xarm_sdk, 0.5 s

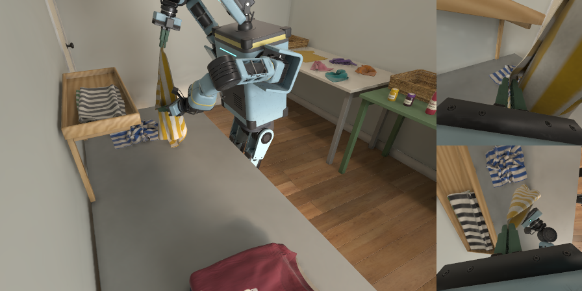R 413 -32 1341, 31 -1 -95, -95 -1 -31, 2. L 458 -12 1050, 61 -73 -31, -76 -65 1, 7. Base. Camera 715 1145 1611, -36 -75 -56, -90 44 0
right.set_servo_cartesian([412.5, -32.4, 1341.1, -162.1, -0.7, -89.4])
right.set_gripper_position(15)
left.set_servo_cartesian([457.6, -12.3, 1049.6, 178.8, -71.7, -48.5])
left.set_gripper_position(51)
base.move(0.0, 0.0, 0.0)

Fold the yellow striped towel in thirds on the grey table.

right.set_servo_cartesian([412.5, -32.6, 1341.3, -162.1, -0.7, -89.5])
right.set_gripper_position(0)
left.set_servo_cartesian([456.0, -14.9, 1049.7, 178.6, -71.7, -52.5])
left.set_gripper_position(13)
base.move(0.1, 0.0, 0.0)
